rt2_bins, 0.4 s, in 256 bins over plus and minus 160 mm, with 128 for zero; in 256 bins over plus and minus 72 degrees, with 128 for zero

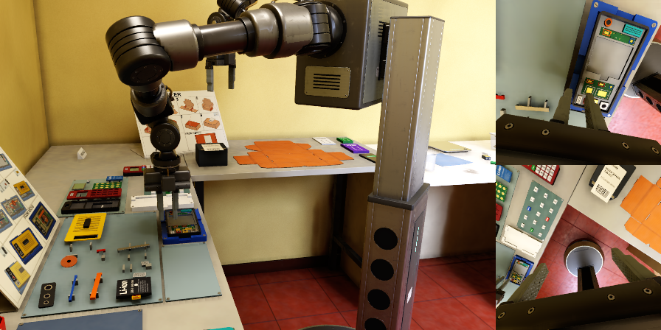R 525 -42 335, 0 0 -100, 0 -100 0, 110. L 353 419 54, 0 0 -100, -66 -75 0, 23. Base. Camera -372 1175 476, 52 -81 -27, -84 -54 2

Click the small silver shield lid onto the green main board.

0 128 128 128 128 128 128 0 94 202 128 128 128 133 202 128 128 128
